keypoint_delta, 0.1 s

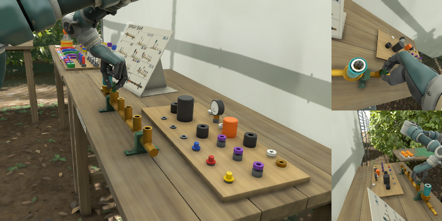R -163 261 947, 1 100 -1, 100 -1 -1, 11, tips 15 32 125, 24 57 125, 6 58 125, -10 42 58, -21 41 52. Base. Camera 369, 1 34 94, 100 -4 0

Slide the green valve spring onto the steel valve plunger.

R499498500496501500505501500t500499500i500503500m500502500r500500500l500499501
